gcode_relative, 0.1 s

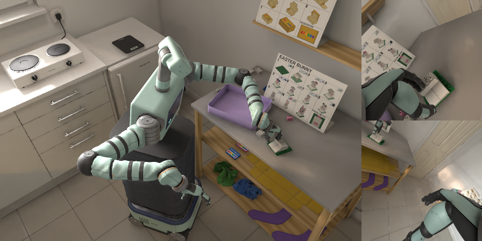R 377 -421 212, 0 0 -100, 99 17 0, 81, tips 13 -10 103, 18 89 104, 3 90 105. L 610 123 78, 0 0 -100, -72 -69 0, 41, tips 13 -13 104, 18 -66 105, 3 -66 105. Base. Camera 611 -1044 1298, -29 66 -70, 93 36 -5

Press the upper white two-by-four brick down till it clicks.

T1 G91 G1 X0.9 Y0.0 Z-0.3
T2 G91 G1 X2.5 Y1.2 Z-1.0 A0.0 B0.0 C0.0 S40.9
